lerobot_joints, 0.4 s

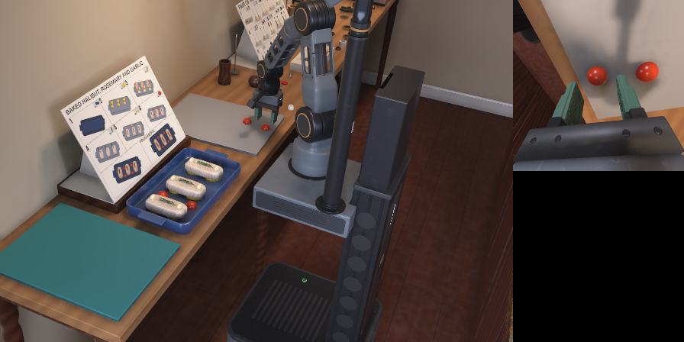R joints 36 10 136 0 34 -126, 309 -179 937, 0 0 -100, 100 1 0, 49. Torso joints 517. Base. Camera -406 1572 1993, 32 -76 -56, -90 -43 6
{"j1.pos": 35.8, "j2.pos": 9.6, "j3.pos": 136.4, "j4.pos": 0.1, "j5.pos": 33.8, "j6.pos": -126.3, "grip.pos": 52, "t1.pos": 517.1, "forward.pos": 0.0, "left.pos": 0.0, "turn_left.pos": 0.0}

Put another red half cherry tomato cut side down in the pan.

{"j1.pos": 35.8, "j2.pos": 14.7, "j3.pos": 137.4, "j4.pos": 0.1, "j5.pos": 27.8, "j6.pos": -126.2, "grip.pos": 52, "t1.pos": 517.1, "forward.pos": 0.0, "left.pos": 0.0, "turn_left.pos": 0.0}
